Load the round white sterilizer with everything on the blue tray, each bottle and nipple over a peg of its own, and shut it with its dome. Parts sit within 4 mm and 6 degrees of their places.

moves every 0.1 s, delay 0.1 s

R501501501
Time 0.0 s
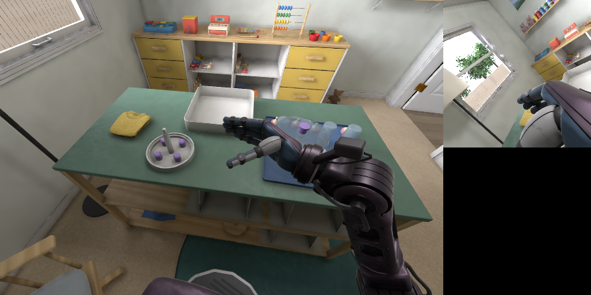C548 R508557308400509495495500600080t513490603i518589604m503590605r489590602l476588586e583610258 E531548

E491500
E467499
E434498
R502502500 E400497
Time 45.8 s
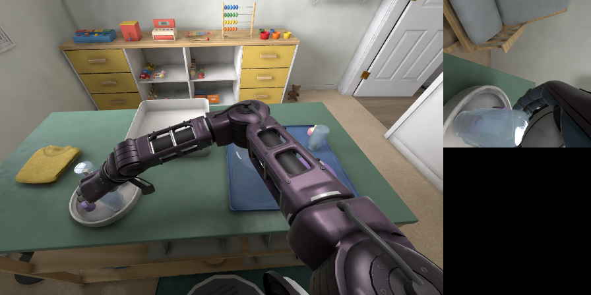C547 R423613314461582542426500433053t512507604i518573606m503572606r490569602l477570592e519565329 E476547

Rr500502500
R500495499t500501500
R501483500
R511477504500501500500
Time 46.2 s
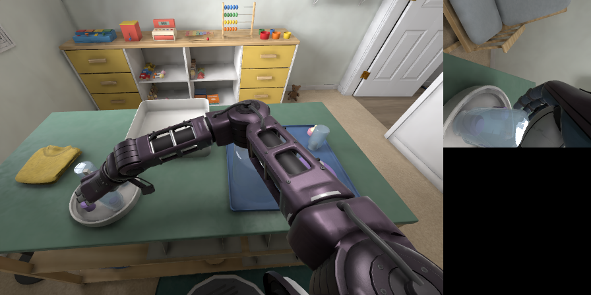C547 R423612314461582542426500433058t512504604i518575606m503574606r490574602l477576592e519565329 E476547

R528479511500503500500
R543484518500505500500
R550488521501507500500e550484506
R551490521501507499500e552486502
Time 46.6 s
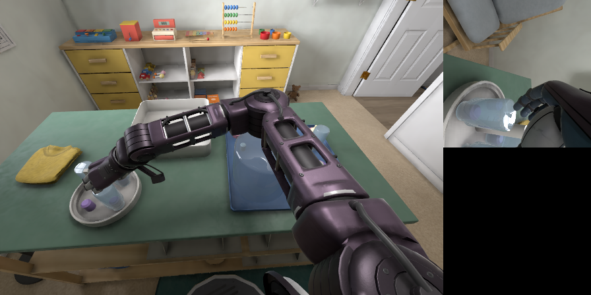C547 R434603319463582543424499436057t512505604i518575606m503574606r490574602l477575592e530559332 E476547

R551491521500508499500e554488498
R551491521500508500500
R551490521500509500500
R552489521500509499500
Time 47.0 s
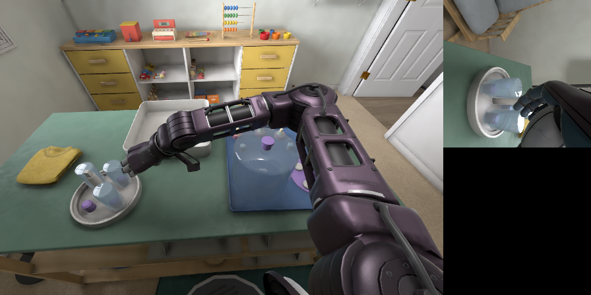C547 R455600328468582548417500444057t512505604i518575606m503574606r490574602l477575592e552557332 E476547

R551488521500510499500
R551488521500510499500
R551488520500510500500
R551487519500510500500
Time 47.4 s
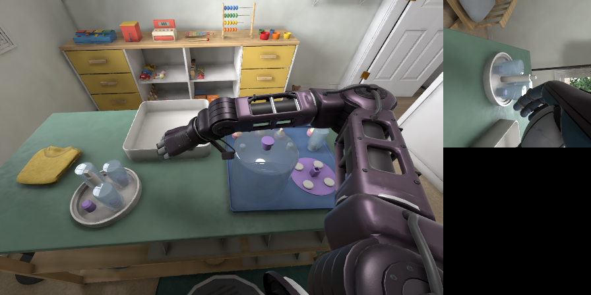C547 R476595338475582552410500456057t512505604i518575606m503574606r490574602l477575592e573554325 E476547

R552487519500511499500
R551487519500511499500
R550487519500511499500
R551488518500511500500
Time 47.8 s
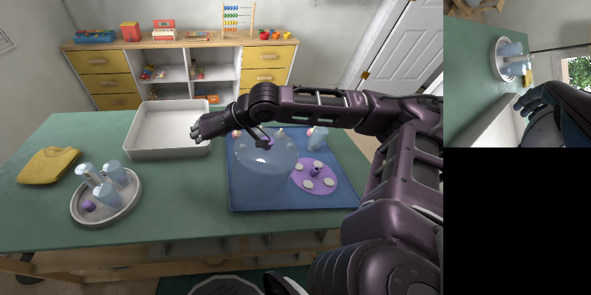C547 R498589346483582555405500470057t512505604i518575606m503574606r490574602l477575592e591553313 E476547

R552489518500511500500
R552492518500511500500
R553493518500511499500
R553496517500511499500
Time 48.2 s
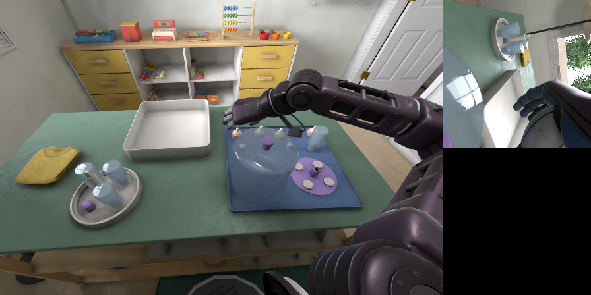C547 R520584355491582557401499485057t512505604i518575606m503574606r490574602l477575592e602554301 E476547

R554499517500511499500e515506474
R554503517500511500500e512507477
R553506517501510500500e510507479
R552509516501510499500
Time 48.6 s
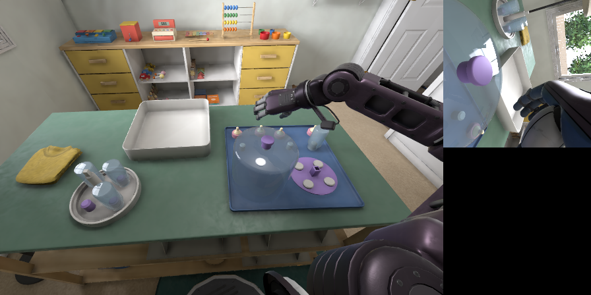C547 R543582362500582557400500500057t512505604i518575606m503574606r490574602l477575592e609556290 E476547

R553513516500510499500
R551516515500509499500
R550519515500509500500
R550522515500509500500
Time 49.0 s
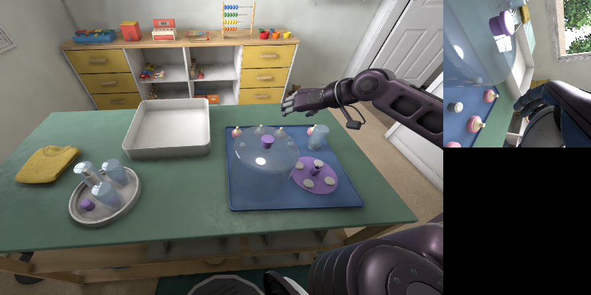C547 R565586369508582557401500513057t512505604i518575606m503574606r490574602l477575592e612556283 E476547

R550524515500508499500
R547527514501507499500
R544528514501507499500
R536527511500506499500
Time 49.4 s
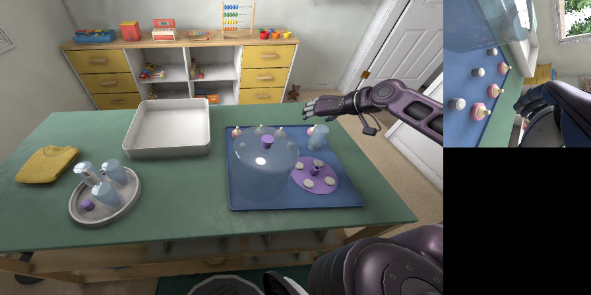C547 R586596376514582556403499525057t512505604i518575606m503574606r490574602l477575592e612557282 E476547

R526523508
R515516504
R505507502
R500502500
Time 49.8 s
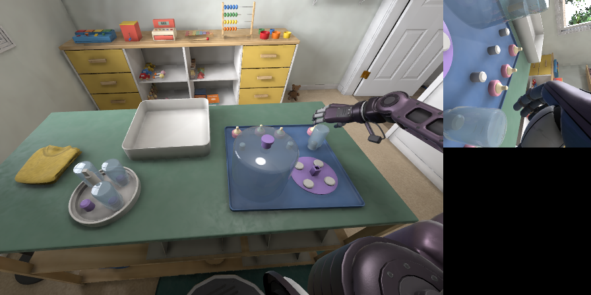C547 R598605379517582555404500529057t512505604i518575606m503574606r490574602l477575592e610558285 E476547

R499501500500501500500
hold
hold
hold
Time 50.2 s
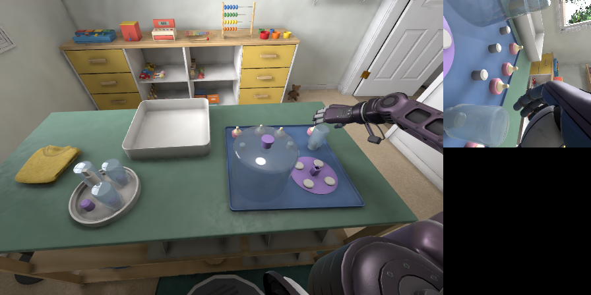C547 R598605380517582555405500530057t512505604i518575606m503574606r490574602l477575592e610558286 E476547

hold
R498501499
R497501499
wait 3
R499509500
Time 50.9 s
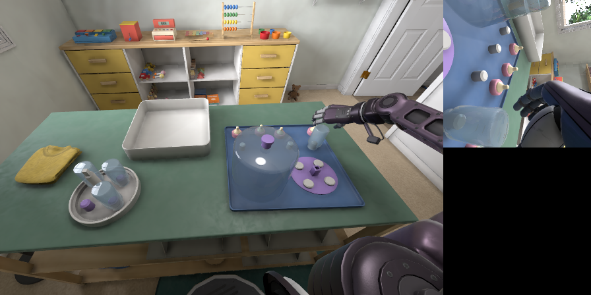C547 R598606380517582555405500530057t512505604i518575606m503574606r490574602l477575592e611558286 E476547

R499518500
R499521500
R499518500
R499511500
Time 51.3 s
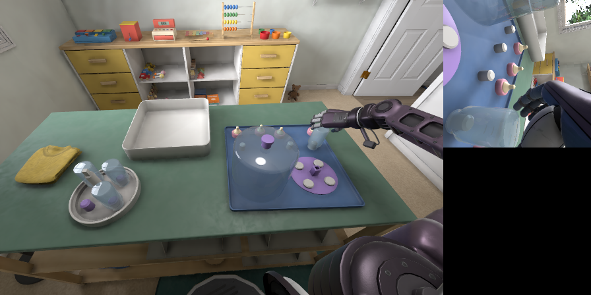C547 R598611380517582555405500530057t512505604i518575606m503574606r490574602l477575592e610558287 E476547

hold
hold
hold
Rt500512500i500490500m500488500r500488500l500489500
hold
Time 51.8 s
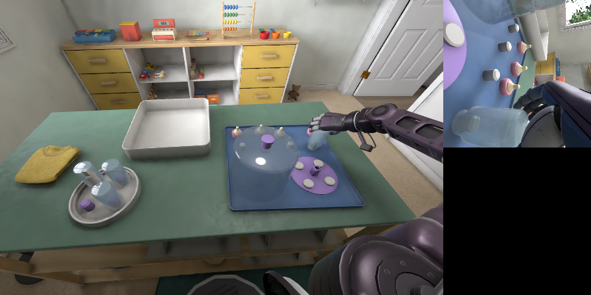C547 R598614380517582555405500530057t512505604i518575606m503574606r490574602l477575592e610558288 E476547

Ri500490500m500494500r500495500
Rt500504500i499502500m500500499r500499500l500501500
Rt501511499i499500500m501498499
Rt501518497i499495499m501495498r500498500
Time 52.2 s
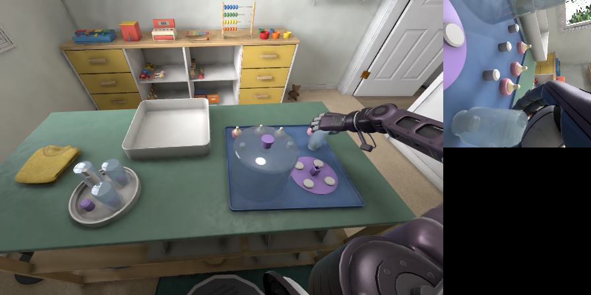C547 R598614380517582555405500530046t512509605i518568606m503568606r489565602l477565592e610558287 E476547

Ri500492499
R499499500t501518497i500490499m500491498r500497499l500497500
R499495500r500497499
R499490499t500517497
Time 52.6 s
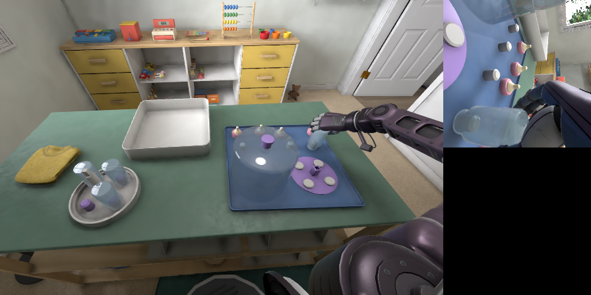C547 R598613380517582555405500530044t513512604i518569606m503569605r489565602l477566592e610558287 E476547

R499484499
R499479499
R495473501
R489467502500498500500
